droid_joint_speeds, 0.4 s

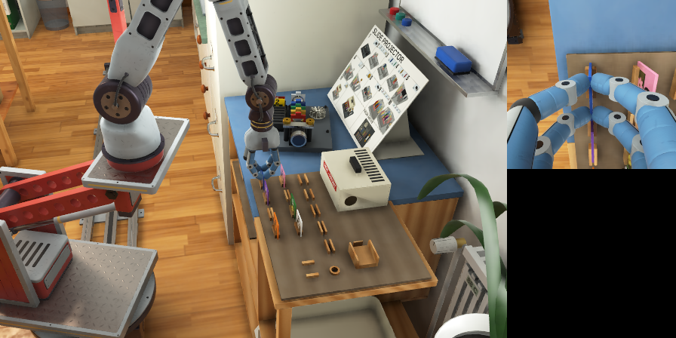R joints -3 25 138 1 17 -17, 644 23 61, 1 1 -100, 94 34 1, 0, tips 19 -8 146, 18 7 147, -18 7 147, -18 -8 146. Torso joints 412. Base. Camera 821 -1081 924, -14 78 -61, 99 17 -1

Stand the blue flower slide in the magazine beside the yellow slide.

[0.00, -0.12, -0.01, -0.01, 0.13, 0.01, 1.00, 0.000, 0.000, 0.000, 0.000, 0.000, 0.000, 0.000, 0.000, 0.000, 0.000, 0.000, 0.000, 0.000, 0.000, 0.000, 0.000]
